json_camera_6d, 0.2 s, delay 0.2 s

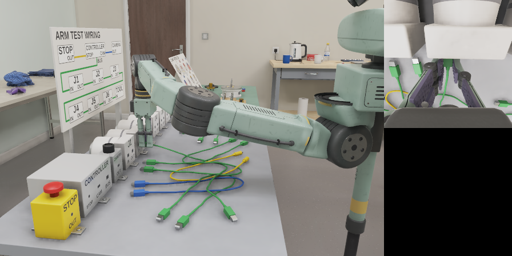R -149 43 1086, 0 96 28, 14 -28 95, 15. Base. Camera 398, 0 -96 -28
{"arm": {"position": [-0.149, 0.043, 1.086], "rotation": [-0.990, -0.040, 0.132, 0.138, -0.280, 0.950], "gripper": 0.015}, "base": [0.000, 0.000, 0.000]}

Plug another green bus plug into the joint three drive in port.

{"arm": {"position": [-0.162, 0.042, 1.088], "rotation": [-0.991, -0.050, 0.128, 0.137, -0.278, 0.951], "gripper": 0.000}, "base": [0.000, 0.000, 0.000]}
